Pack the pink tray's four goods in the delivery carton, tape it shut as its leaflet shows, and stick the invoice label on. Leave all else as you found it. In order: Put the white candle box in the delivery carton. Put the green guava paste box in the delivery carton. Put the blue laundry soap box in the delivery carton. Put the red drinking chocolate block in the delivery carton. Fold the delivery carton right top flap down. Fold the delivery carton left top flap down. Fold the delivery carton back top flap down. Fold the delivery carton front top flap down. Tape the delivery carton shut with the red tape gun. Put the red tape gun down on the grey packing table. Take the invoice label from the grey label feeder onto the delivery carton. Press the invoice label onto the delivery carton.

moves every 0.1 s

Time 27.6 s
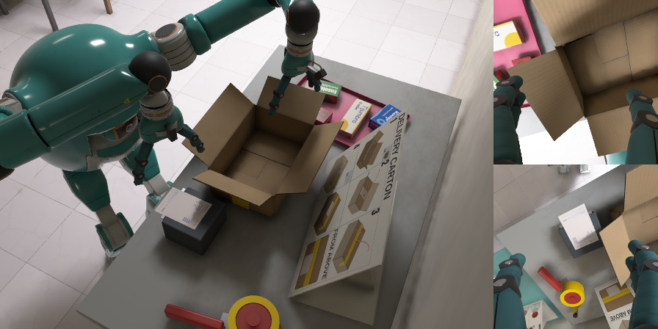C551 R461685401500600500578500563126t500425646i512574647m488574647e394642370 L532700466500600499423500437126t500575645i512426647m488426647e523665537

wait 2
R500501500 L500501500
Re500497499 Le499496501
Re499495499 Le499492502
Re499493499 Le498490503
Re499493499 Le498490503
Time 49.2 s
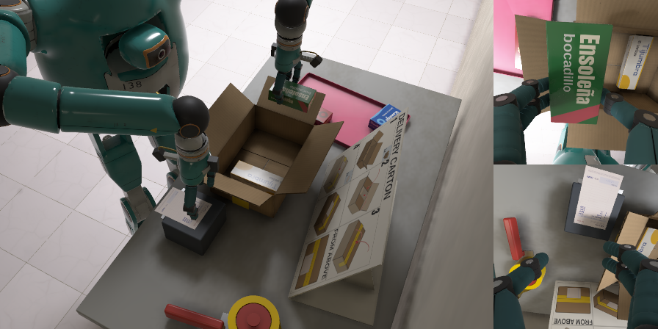C551 R477696386500600500522500598069t500456645i512542647m488542647e403621382 L524699468500600500455500411051t500534645i512465647m488465646e545617537

L475500456e501500447
L484499473499501500500e499500468
L494500492
hold
hold
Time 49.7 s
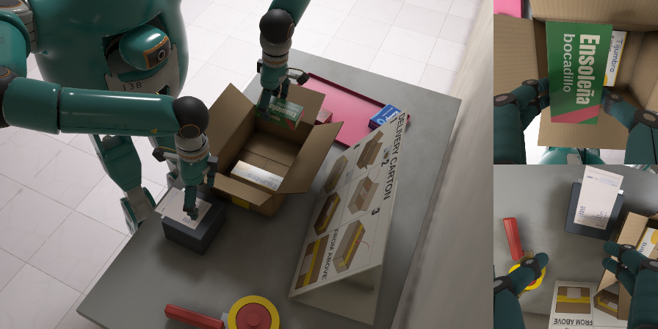C551 R477696386500600500521500598069t500456645i512542647m488542647e403621382 L517699456500600500454500411051t500534645i512465647m488465646e546617522

L501521500
L501542499
L501549500
L501547500
L500546501e501523486
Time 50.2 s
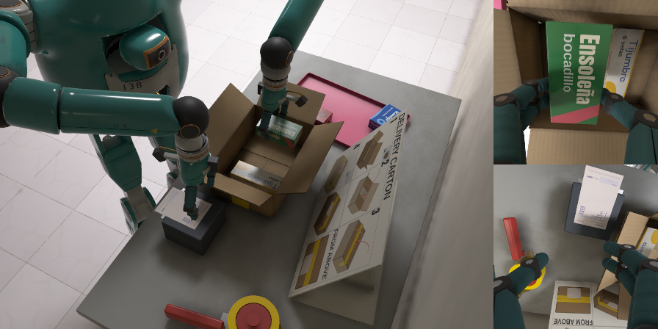C551 R477696386500600500522500598069t500456645i512542647m488542647e403621382 L517719456499600500454500411051t500534645i512465647m488465646e547627517

L500544501500500499500e500522486
L500537500e500521489
L500530500e500519492
L500523500e499514494
L500517500e499510496
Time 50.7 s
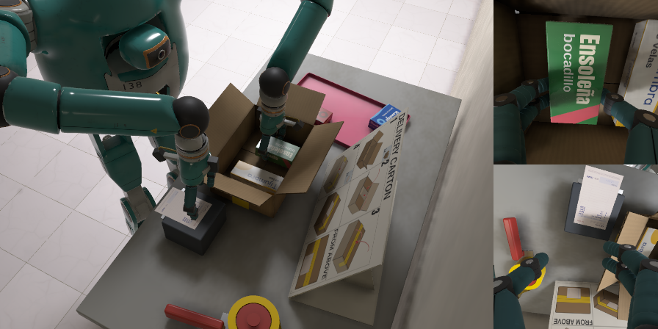C551 R477696386500600500522500598069t500456645i512542647m488542647e403621382 L517739456500600500454500411051t500534645i512465647m488465646e547638511

L500509500e500505498
hold
hold
hold
Lt500480495i500517496m500516497
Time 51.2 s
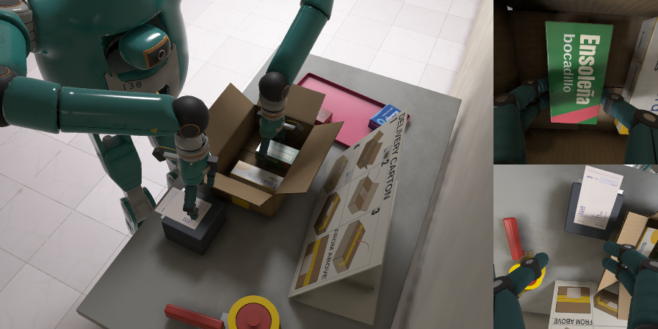C551 R477696386500600500522500598069t500456645i512542647m488542647e403621382 L517741456500600500454500411051t500534645i512466647m488465646e547639510

L500498500t500493499i500506499m500506499
L500494500t500501500i500499500m500499500
L499486499t500502500i500498500m500498500
L499470498t500503500i500497500m500497500
L498454497t500503500i500496500m500496500
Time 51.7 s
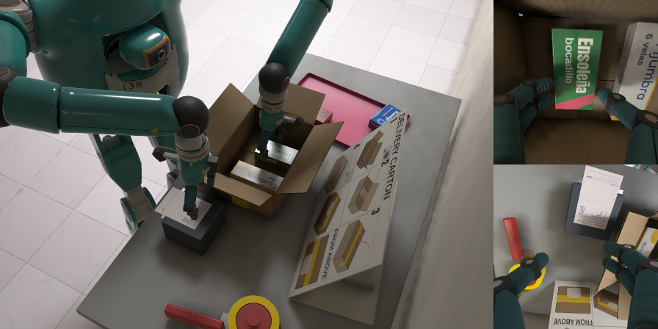C551 R477696386500600500522500598069t500456645i512542647m488542647e403621382 L517731455500600500454500411057t500538645i512463647m488463646e547635512

L497447496t500509500i500492500m500492500
L497447496e497469509
L500449498t500506500e496471511
L504454501501499501500e497476514
L512465507501493501500e498483520
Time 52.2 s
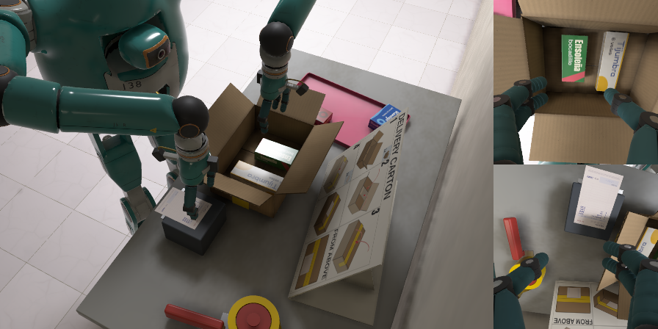C551 R477697386500600501522499598069t500456645i512542647m488542647e403621382 L517704454500600500456500410072t500546645i512456647m488456646e546620518

L521475514500486500500e499489527
L532484522500480500500e500493538
L539495529500476501500e499499540
L543498530500475500500e497499539
L544497530500475499500
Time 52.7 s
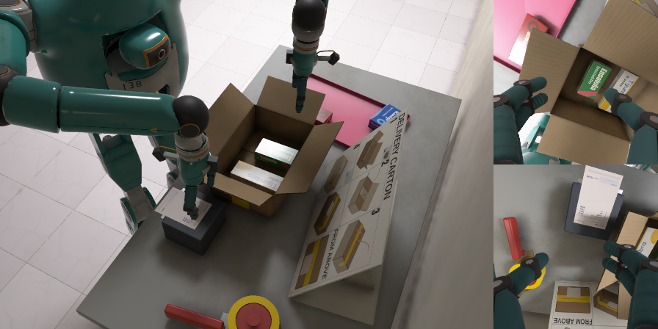C551 R477696386500600500522500598069t500456645i512542647m488542647e403621382 L537698468500600499495499400073t500546645i512456647m488456646e545617538

L543499531501475500500
L543499530501476500500
L543499530500476500500
L542499530500476500500
L543499530500475500500
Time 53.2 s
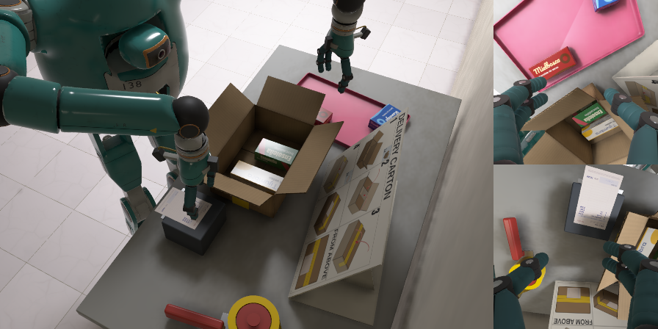C551 R477696386500600500522500598069t500456645i512542647m488542647e403621382 L561698484499600500541500409073t500546645i512456647m488456646e542618554

L544501528500475499500
L543506522501476499500
L540511514501479500500
L538518505500488500500e507505484
L536523498500496499500
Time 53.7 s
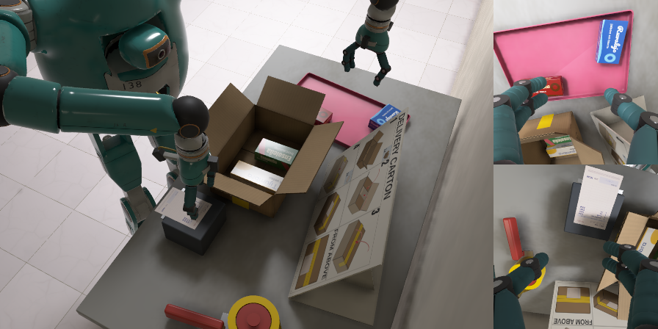C551 R477697386500600500522500598069t500456645i512542647m488542647e403621382 L584704493499600500569501428073t500546645i512456647m488456646e543620553

L536529491
L535534486
L534536483
L531534483
L519522490
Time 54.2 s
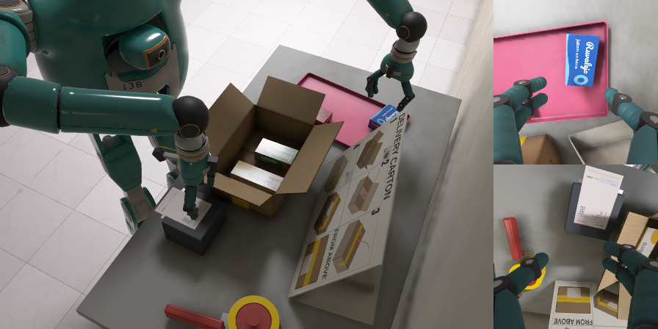C551 R477696386500600500522500598069t500456645i512542647m488542647e403621382 L601722485499600500570501428073t500546645i512456647m488456646e549633532

L506507496
hold
hold
L502520502500501499500t500501500i500499500m500499500
L503538504
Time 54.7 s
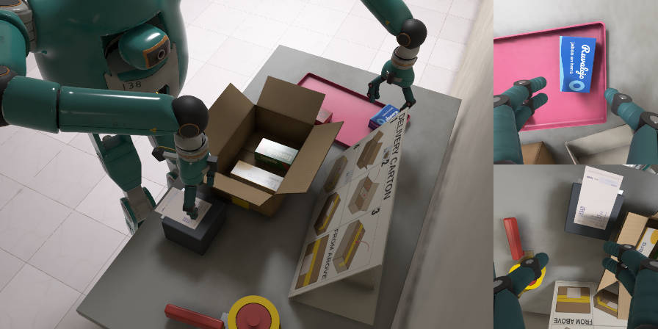C551 R477696386500600500522500598069t500456645i512542647m488542647e403621382 L602728486500600500569500427073t500546645i512455647m488456646e549637530

L502538503
L502526501
L500521500
L499520500
L500512499
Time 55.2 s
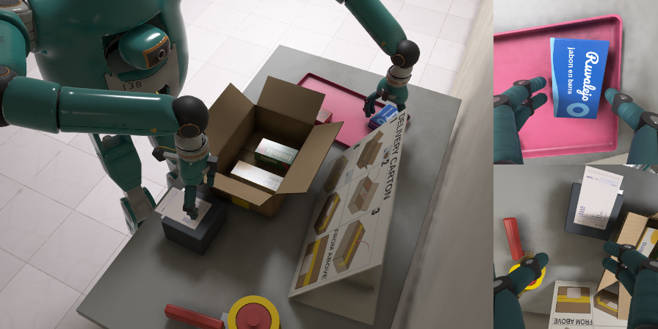C551 R477696386500600500522500598069t500456645i512542647m488542647e403621382 L602742486500600500569500427074t500546645i512455647m488455646e549647526

hold
L501500500
hold
hold
Lt500496500i500504500m500505500
Lt500488500i500512500m500512500
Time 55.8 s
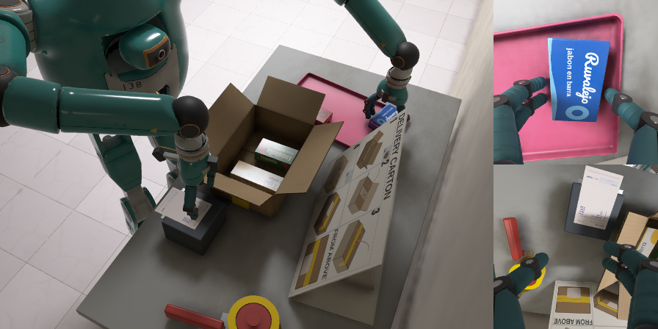C551 R477696386500600500522500598069t500456645i512542647m488542647e403621382 L603742486500600500569500427071t500545645i512456647m488457646e549648525

Lt500488500m500512500
Lt500488500i500512500m500512500
Lt500496500i500503500m500503500
Lt500486497i500510498m500511498
Lt500475492i500519495m500519495
Lt500470490i500523494m500524494
L500498500m500523494
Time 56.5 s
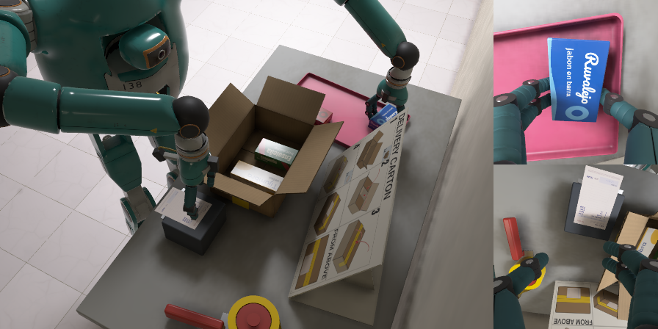C551 R477696386500600500522500598069t500456645i512542647m488542647e403621382 L603743486500600500569500427050t500534645i512467646m488467646e549648525

L499492500t500470490i500524494m500525494
L499485500t500471490
L499475501t500471491i500523494m500524494
L498467501
L490462505
